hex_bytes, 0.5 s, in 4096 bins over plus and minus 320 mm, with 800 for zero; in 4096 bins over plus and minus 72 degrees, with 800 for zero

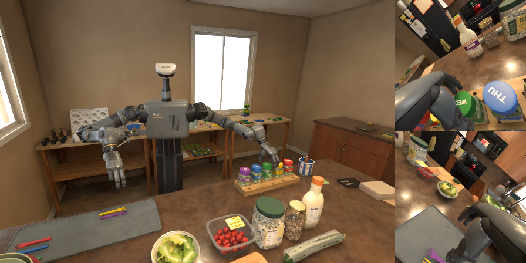R -354 498 763, 1 100 -1, 47 -1 -88, 70, tips 17 3 124, 27 90 125, 6 90 125, -13 40 67. L 447 567 1062, 0 100 -1, -68 0 73, 72, tips 17 -2 124, 28 -91 125, 6 -91 125, -13 -40 67. Base. Camera 701, 0 32 95, 100 -1 0

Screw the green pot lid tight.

80080080080080080044780080080080080080080080080080080080080A7FD8147F37FB7FF6578017DB8007FF83B800800838800800800800800800800
